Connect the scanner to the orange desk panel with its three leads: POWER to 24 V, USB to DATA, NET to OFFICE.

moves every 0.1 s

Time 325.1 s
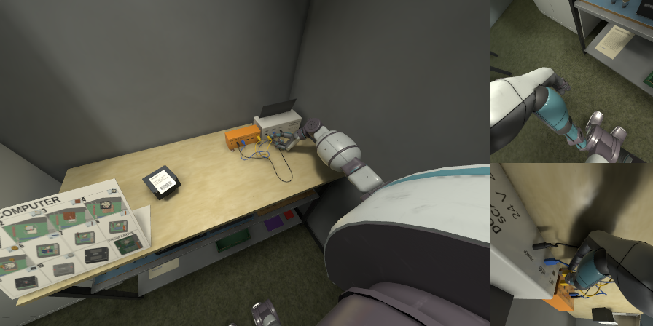C550 R540662439408510538503598482000t521543653i525571655m509556580e613621311 L440711212547588508588453507119t521514652i530370654m506370654e477619105 E469549

R495502509
R498501504499500500500
hold
hold
hold
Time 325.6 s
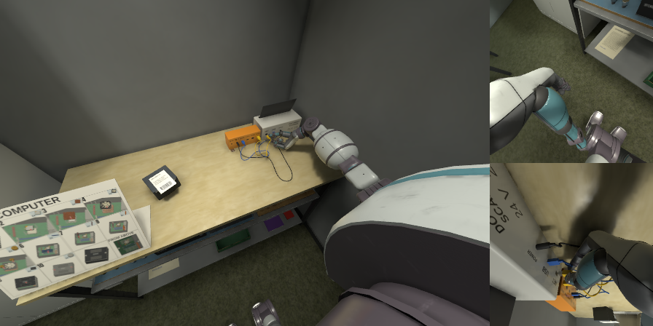C550 R539663440408510538503598480000t521543653i525571655m509556580e611620313 L440711212547588508588453507119t521514652i530370654m506370654e477619105 E469549

R501501502
R501501503
R500501503
R499500503
R498500503
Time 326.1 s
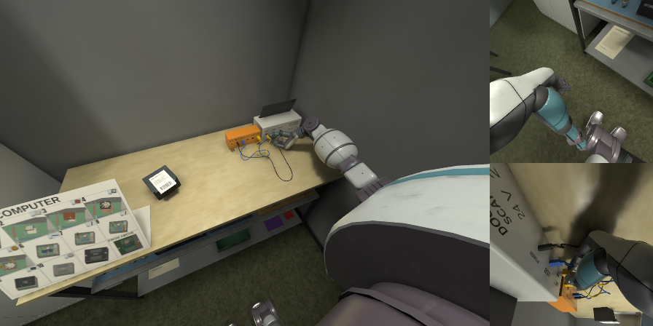C550 R539663442408510538503598480000t521543653i525571655m509556580e610620314 L440711212547588508588453507119t521514652i530370654m506370654e477619105 E469549

R498499503
R499500502
hold
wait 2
R499500501
R498500502500500501500
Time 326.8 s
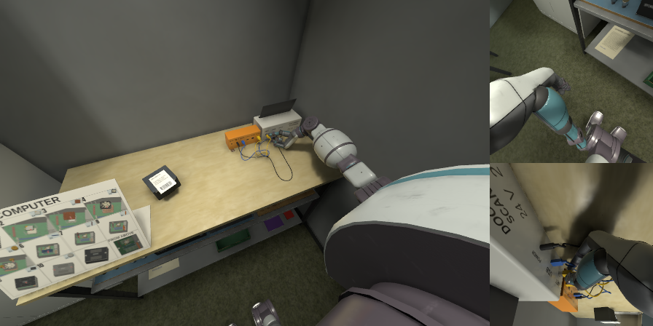C550 R539663442408510538503598480000t521543653i525571655m509556580e609620315 L440711212547588508588453507119t521514652i530370654m506370654e477619105 E469549

R497501503499500502500
R497501504t501507498i501493498
Rt502508498i501491498
Rt502510497i501490497m500500499
Rt502508498i501491497
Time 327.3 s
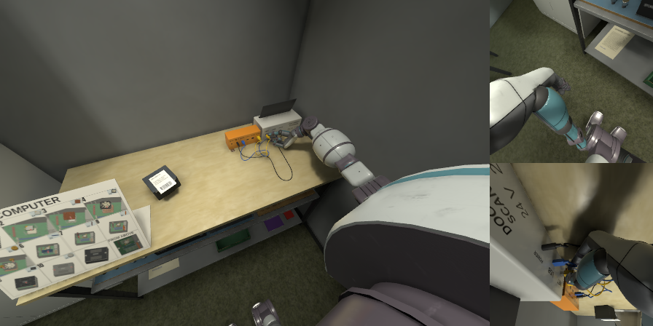C550 R538663443408509538501598479000t520544653i524571655m509556580e608620316 L440711212547588508588453507119t521514652i530370654m506370654e477619105 E469549

Rt503510497i502490496
Rt503511497i502489496
Rt502510497
Rt502506499i501494499
R499500502t502508498i501492498
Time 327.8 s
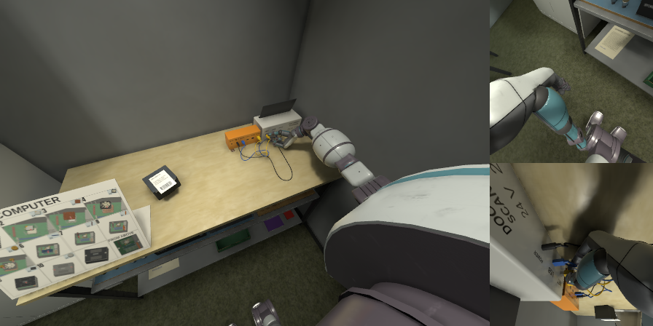C550 R538663443408509538501598479000t520544653i525571655m509556579e608620316 L440711212547588508588453507119t521514652i530370654m506370654e477619105 E469549

R498500504501500500500t502509498i501490497
Rt503511497i502488496
R498500503t503512497i502487496
Rt503513496i502486495
hold
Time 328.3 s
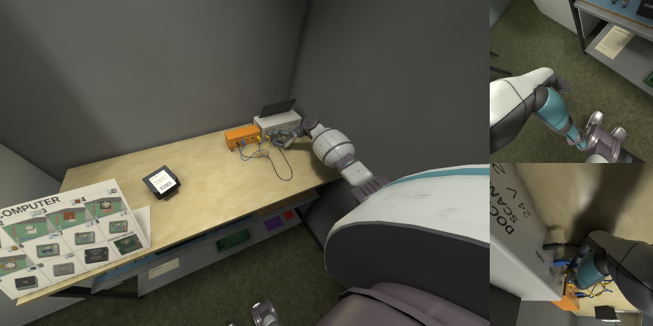C550 R538663444408509538501598480000t519545653i524571655m509556579e607620316 L440711212547588508588453507119t521514652i530370654m506370654e477619105 E469549

hold
R498500503t504517494i503481493
R497500504t504518494i503480493
R497500504
hold
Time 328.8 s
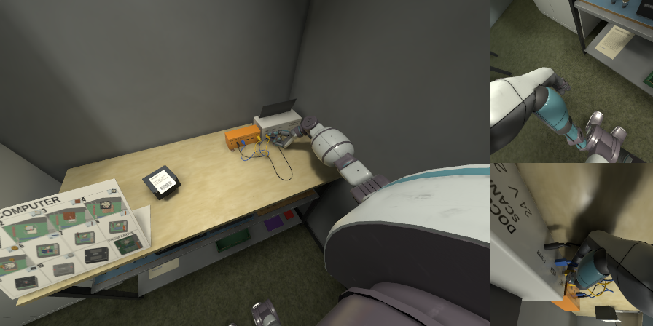C550 R538663445408509538501598480000t519546652i524571655m509556579e606620317 L440711212547588508588453507119t521514652i530370654m506370654e477619105 E469549

hold
R499500501
Rt504516495i503481493
R500500501t504511497i502487495m500500502
Rt503501499i500498498m500498505
Rt502494501i499506500m500499511
R499500501t502493501i499506500m500499507
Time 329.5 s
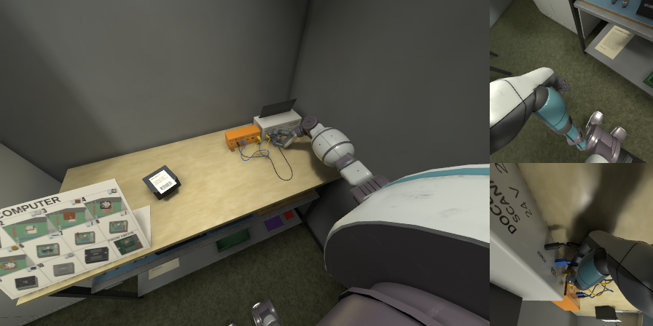C550 R538663445408509538501598480000t520544652i524573655m509554584e607620317 L440711212547588508588453507119t521514652i530370654m506370654e477619105 E469549

Rt502493501i499506500
Rt501497500i499505500m500500503
R500502500500500501500
hold
Rm500500503
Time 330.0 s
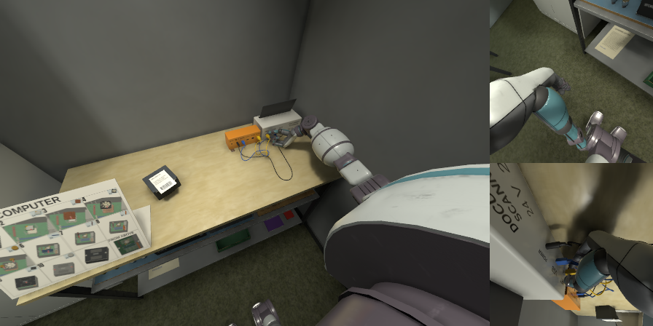C550 R538663445408509538501598480007t521538653i523578655m509554591e606620317 L440711212547588508588453507119t521514652i530370654m506370654e477619105 E469549

R500502498
R502502493
R503502487
R504502486
R503502489
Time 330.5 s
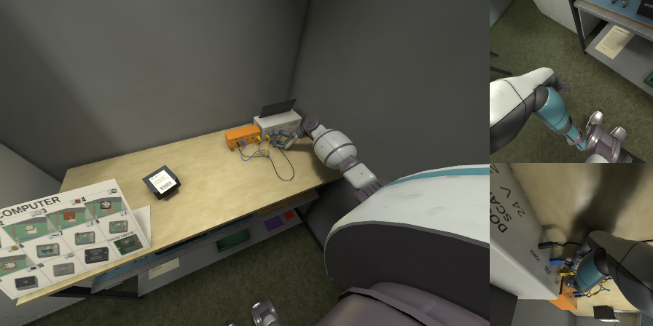C550 R538663441408509538501598481007t522538653i523578655m509554593e609621314 L440711212547588508588453507119t521514652i530370654m506370654e477619105 E469549

R502502494
hold
hold
Rt500501500i500500501
Rt500504500i501496500
Ri501495500
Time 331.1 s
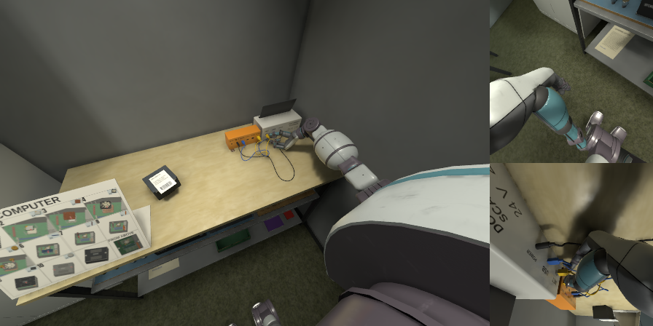C550 R539663440408509538501598481006t522539653i524577655m509554593e610621313 L440711212547588508588453507119t521514652i530370654m506370654e477619105 E469549

Rt500504500i501494500
Rt499504500i500495500
Ri500495500
Rt500504500i501494500
Rt500504500i500498500
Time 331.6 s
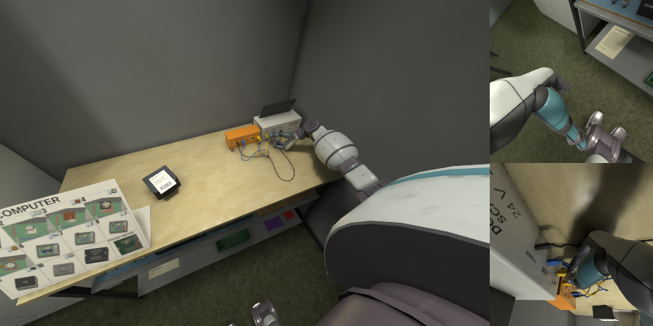C550 R539663440408509538501598480000t521545653i524570656m509554593e610621313 L440711212547588508588453507119t521514652i530370654m506370654e477619105 E469549

Rt500504500i500500499
Rt500505500
Rt500506500
Rt501501500i500498500
Rt501506497i501492498m500500498
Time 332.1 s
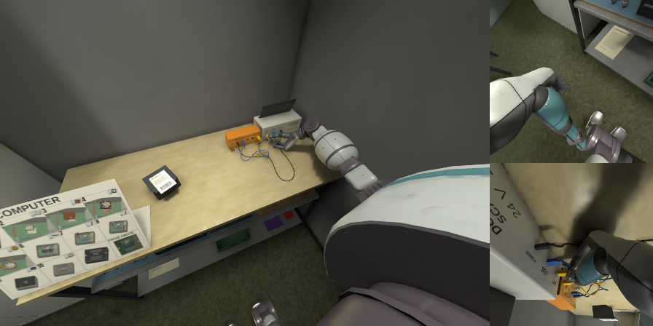C550 R539663440408508538501598480000t520549654i524571655m509554593e610621313 L440711212547588508588453507119t521514652i530370654m506370654e477619105 E469549

Rt502508497i502490498m500500496
hold
Rt501507498i501493498m500500496
Rm500500497
hold
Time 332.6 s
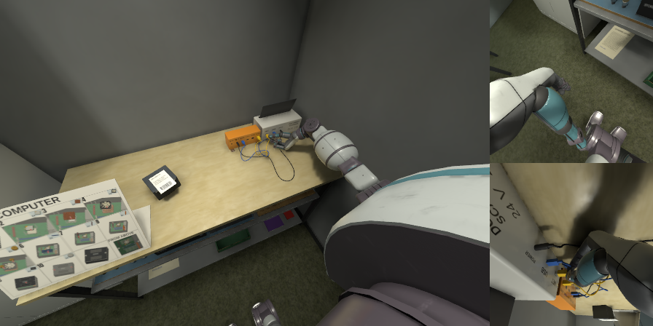C550 R539663440408508538501598480000t521549653i525568655m509554587e610621312 L440711212547588508588453507119t521514652i530370654m506370654e477619105 E469549

hold
R499499502499500500500
R499498503498500499500
R499497504497501498500
R498497505497501498500
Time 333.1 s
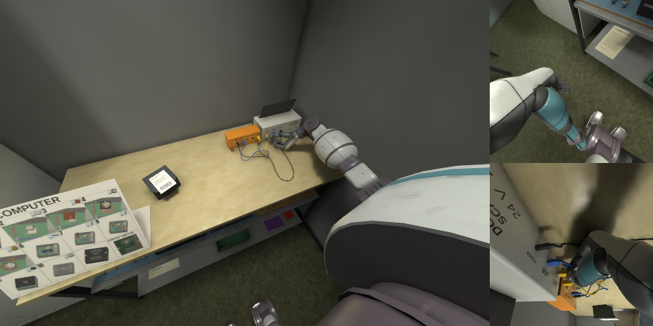C550 R539663440408511538502597478000t520549653i524569655m509554587e610620314 L440711212547588508588453507119t521514652i530370654m506370654e477619105 E469549

R497497506497500499500
R497497506497500499500
hold
R497498505
hold
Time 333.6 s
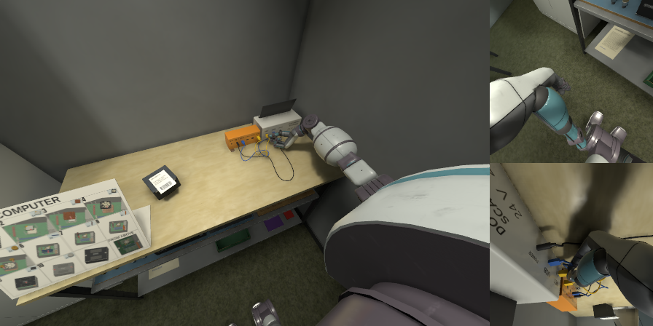C550 R538662441408514538504596473000t519550652i524570655m509554587e609619316 L440711212547588508588453506119t521514652i530370654m506370654e477619105 E469549

hold
R497499507501500501500
R496499508
R496499508
hold
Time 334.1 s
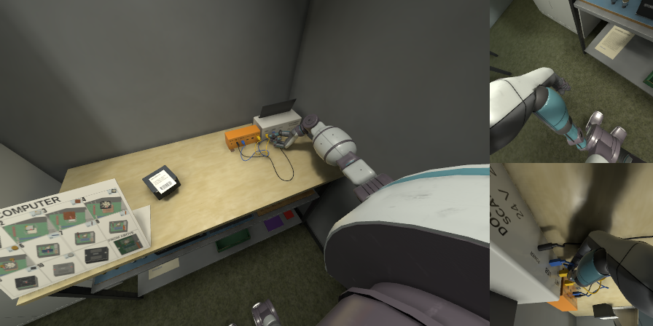C550 R538662442408513537503596474000t518551652i524570656m509554587e608619317 L439711212547588508588453506119t521514652i530370654m506370654e477619105 E469549

hold
hold
hold
R495498506
R494499507
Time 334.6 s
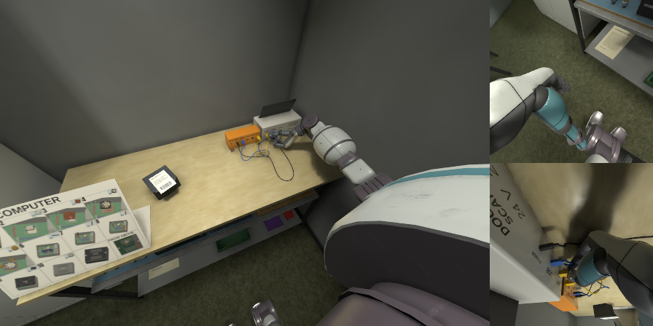C550 R538663443408513537503596474000t518551652i524570656m509554587e608619318 L439711212547588508588453506119t521514652i530370654m506370654e477619105 E469549

hold
R495499507
hold
hold
R496499502
R497499499
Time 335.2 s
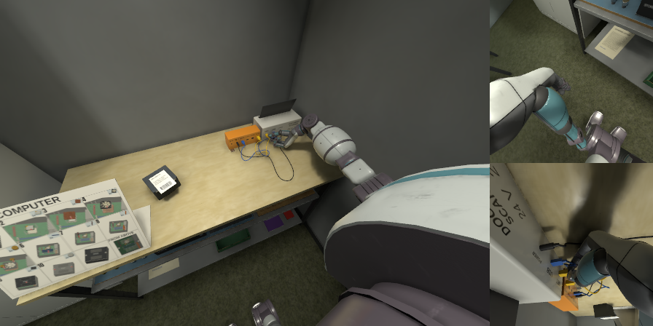C550 R538662443408513538503596474000t519551652i524570655m509554587e608619318 L439711212547588508588453506119t521514652i530370654m506370654e477619105 E469549

R498500498
Rt503504499m500500501
R497499499t502500500i500497499m500500502
Rt502491501i499506500m500500504
Rt502486501i499512500m500500505
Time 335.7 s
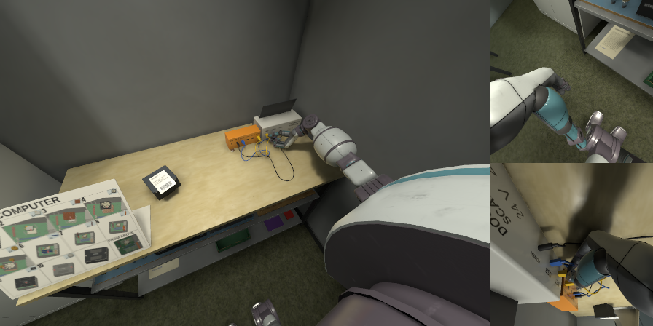C550 R538663442408513538503597474000t520548653i524570655m509554589e609619316 L440711212547588508588453507119t521514652i530370654m506370654e477619105 E469549

R498499500t501485500i498513499
R499499500501500500500
Rt500496500i499503500
R501500500
R503499499
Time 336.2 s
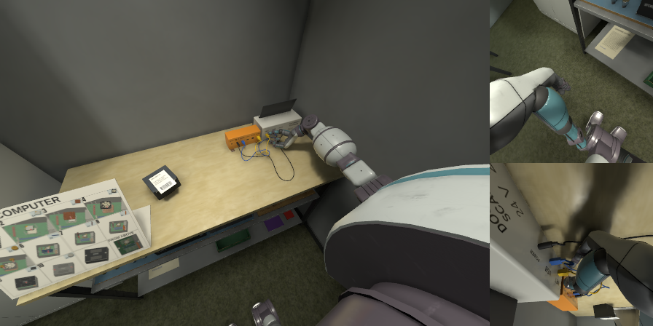C550 R538662442408513538503597475013t521534653i523582655m509554592e609619316 L440711212547588508588453507119t521514652i530370654m506370654e477619105 E469549

R514493493t500501500
R527487485
R533482480501500497500
R530479480503500493500
R520475484505500489500
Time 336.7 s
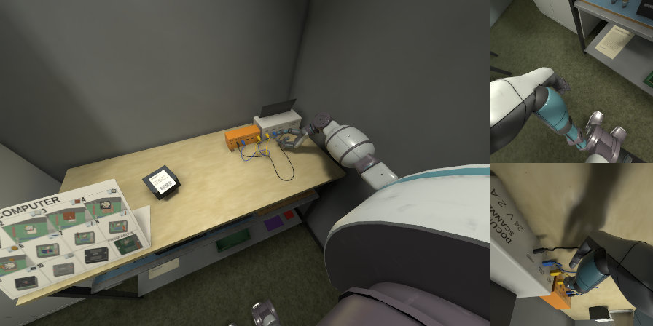C550 R550655434409518539509597478013t521535653i523582655m509554592e621615309 L440711212547588508588453507119t521514652i530370654m506370654e477619105 E469549

R512475488506499486500
R506474489506499484500e529469496
R506474489506500483500
R506474489506500483500
R506476489506500484500
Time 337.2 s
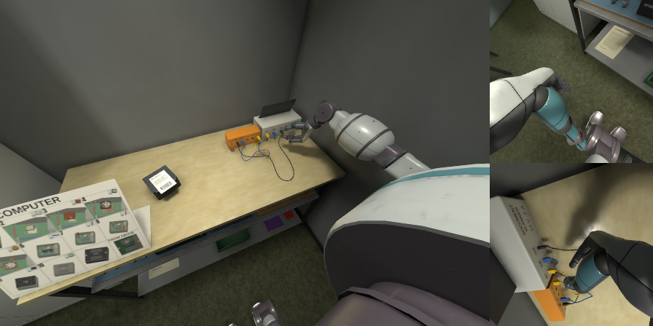C550 R554643428417538541536592488013t521535653i523582655m509554592e635601306 L440711212547588508588453507119t521514652i530370654m506370654e477619105 E469549

R504479491505500487500
R503485493504500491500
R502492497502500495500
hold
hold
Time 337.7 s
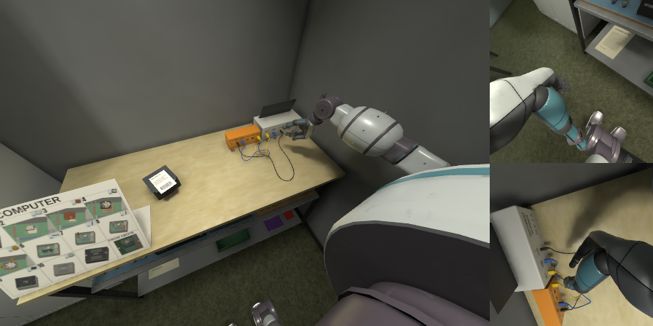C550 R555638426422545543547588492013t521535653i523582655m509554592e640593306 L440711212547588508588453507119t521514652i530370654m506370654e477619105 E469549

hold
hold
Rt500498500i500502500m500500501
Rt500488502i500514502m499502511
Rt500472502i501528502m498517541
Rt500461500i505540499m496553558
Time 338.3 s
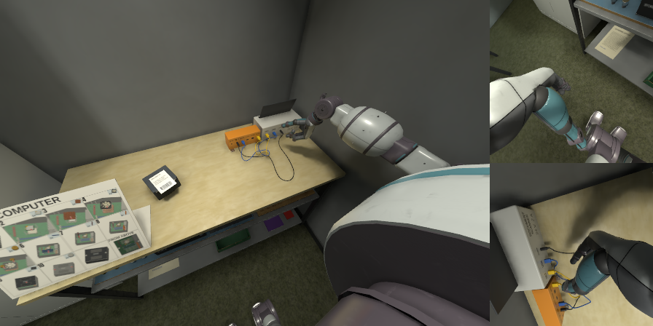C550 R555638426422545543547588492043t521517656i523602657m507560619e640593306 L440711212547588508588453507119t521514652i530370654m506370654e477619105 E469549

Rt500463497i505534497m498570548
Ri506521496m499552522
Rm501528502
Rm500513500
Rm500509500
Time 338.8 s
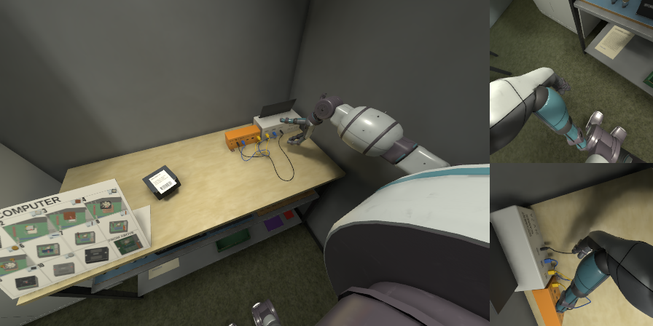C550 R555638426422545543547588492119t521487652i530629653m506628655e640593306 L440711212547588508588453507119t521514652i530370654m506370654e477619105 E469549

hold
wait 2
R489494497501496499500t500504501i500496501m500499499
R477489493502492499500t500508501i500491501m500496499
R461486489503490499500t500511501i500488501m500492500
R451488487502490499500t500511500i500488500m500490500
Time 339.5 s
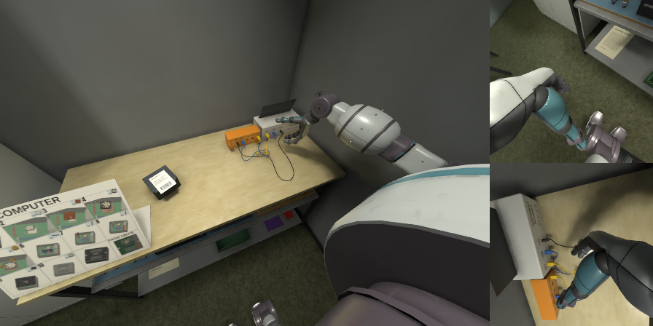C550 R547635424419545538548588498108t521495653i530621654m506626654e639593308 L439711212547588508588453507119t521514652i530370654m506370654e477619105 E469549

R444488485502489499500t500511500i500489500m500489500
R444489485502489499500t500511500i500489500m500489500
R444491483503488499500t500511500i500489500m500489500
R445490481503488499500t500511500i500489500m500489500e479511517
R446491479503486499500t500511500i500489500m500489500e478510517
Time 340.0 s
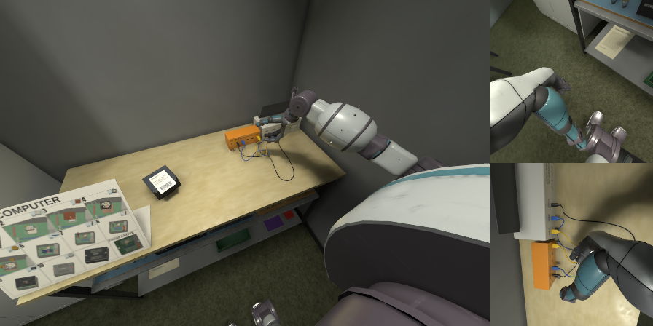C550 R519630415414546524549586512074t521511653i530603654m506609654e629598317 L440711212547588508588453507119t521514652i530370654m506370654e477619105 E469549

R446490478503486499500t500510500i500489500m500489500e476512517
R446490478504485500500t500509500i500495500m500489500e474513516
R447491477504485500500t500508500i500495500m500489500
R447490476504484500500t500502500i500496500m500495500
R448491475504483499500t500502500m500496500
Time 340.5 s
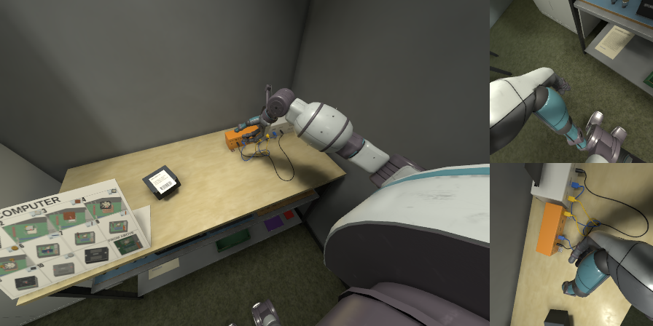C550 R492625402411546504545584529048t521524653i530592654m506593654e616604325 L440711212547588508588453507119t521514652i530370654m506370654e477619105 E469549

R448490474504483499500i500499500m500499500
R449490473505483499500t501507499i500497500m500497500
R449489472505483499500t500502500i500500501m500499500
R449489472505483499500t500505499i500497500m500498500
R450488471505483498500t500498500i500501500m500500501
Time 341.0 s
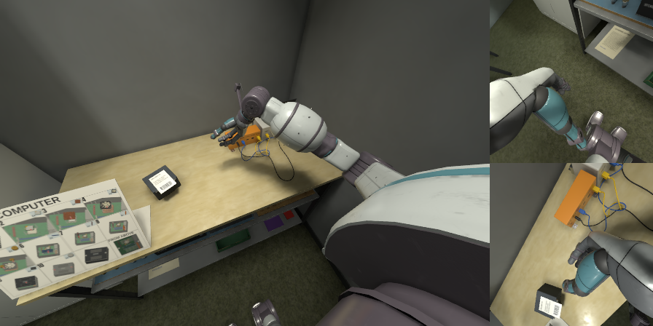C550 R467620388414549482536580548042t522527653i530590655m506591654e598609333 L440711212547588508588453507119t521514652i530370654m506370654e477619105 E469549

R450489470505483498500e462502518
R451488469506482498500
R451487468506482498500
R452485467506482498500m500500499
R452485467506482497500
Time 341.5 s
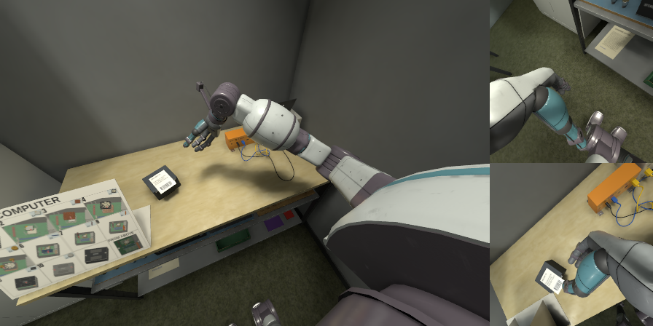C550 R445615373424554464523574563044t522526653i530590655m506591655e577610342 L440711212547588508588453507119t521514652i530370654m506370654e477619105 E469549

R453484466507482497500
R454484465507481497500
R455482464507481496500e451487515
R455481464507481496500e448483515
R455480464508482495500e446481513
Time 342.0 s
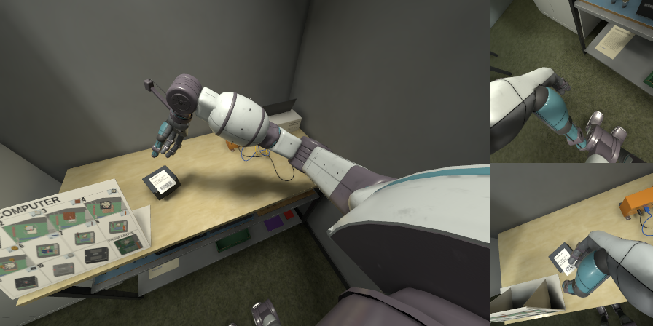C550 R420606353444564448502564577044t522526653i530590655m506591654e552605349 L440711212547588508588453507119t521514652i530370654m506370654e477619105 E469549

R455481464508482495500e443480510
R455479464508482495500e441477508
R454480465507482494500e440474505
R452481468506483494500
R449482472506485495500
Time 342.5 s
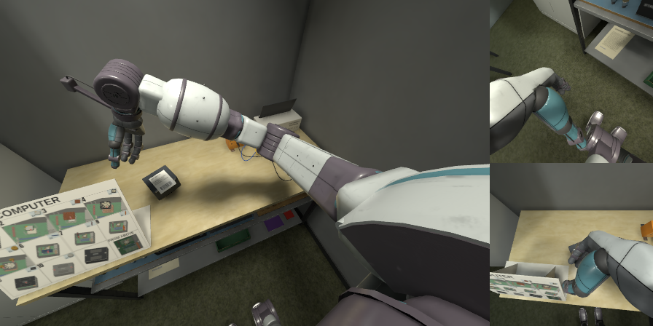C550 R398597335468575443483555582044t522526653i530590655m506591654e522593353 L440711212547588508588453507119t521514652i530370654m506370654e477619105 E469549

R446486476505486496500e443464498
R446488479504488497500e452450503
R457490487504490498500e465449505
R471494493503492499500e476466501
R487497498502495500500
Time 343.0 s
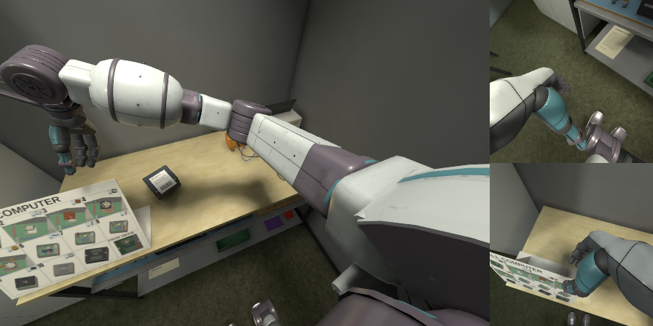C550 R377592326484581443470551581044t522526653i530590655m506591654e500572353 L440711212547588508588453507119t521514652i530370654m506370654e478619105 E469549

R496499499
R501499501500500501500
hold
hold
hold
hold
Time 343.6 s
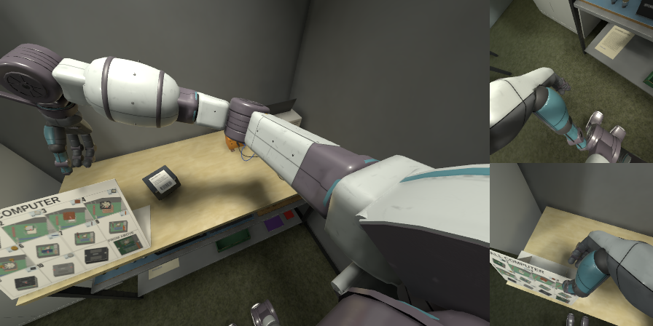C550 R375591326485581444467550580044t522526653i530590655m506591654e499572352 L440711212547588508588453507119t521514652i530370654m506370654e477619105 E469549

B501504500
R500500500 B502510500
B503518500
B504525500
B504531500
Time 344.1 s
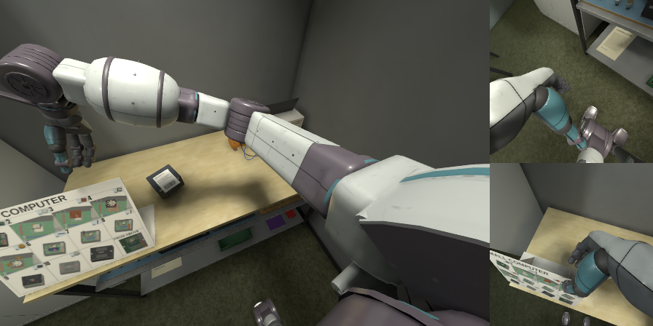C550 R375591326485581443467550580044t522526653i530590655m506591654e498572352 L439711212547588508588453507119t521514652i530370654m506370654e477619104 E469549

B505535500
B505536501
B506535501
B505533500
B505529500
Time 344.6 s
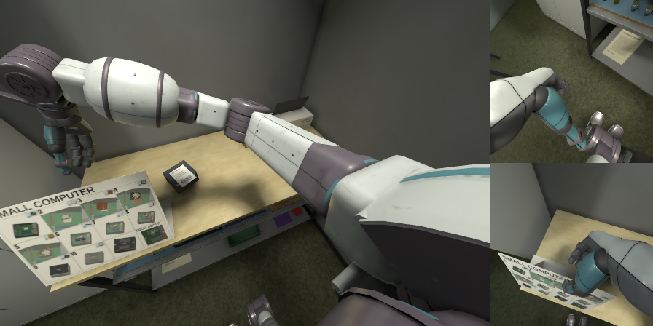C550 R375591326485581444467550580044t522526653i530590655m506591654e498572352 L440711212547588508588453507119t521514652i530370654m506370654e476619104 E469549

B504524500
B503516500
B501509500
hold
hold
